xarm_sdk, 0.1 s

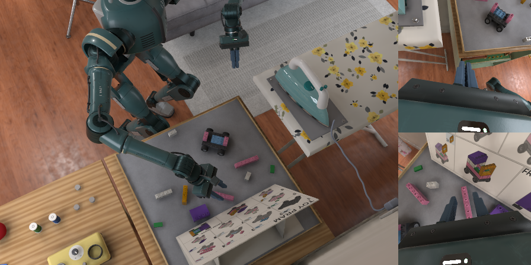R 657 -405 72, 64 17 -75, 26 -97 0, 38. L 453 72 129, 42 -50 -75, -77 -63 -1, 3. Base. Camera 779 -800 1391, -21 38 -90, 86 51 1
right.set_servo_cartesian([657.4, -404.8, 71.6, 179.9, -41.5, 15.0])
right.set_gripper_position(291)
left.set_servo_cartesian([452.8, 71.7, 129.0, -179.5, -41.0, -51.0])
left.set_gripper_position(23)
base.move(0.0, 0.0, 0.0)

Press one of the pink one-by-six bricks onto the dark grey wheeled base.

right.set_servo_cartesian([657.2, -404.4, 58.5, 180.0, -41.7, 15.5])
left.set_servo_cartesian([452.8, 71.7, 128.9, -179.5, -41.0, -51.0])
left.set_gripper_position(50)
base.move(-0.1, 0.0, 0.0)
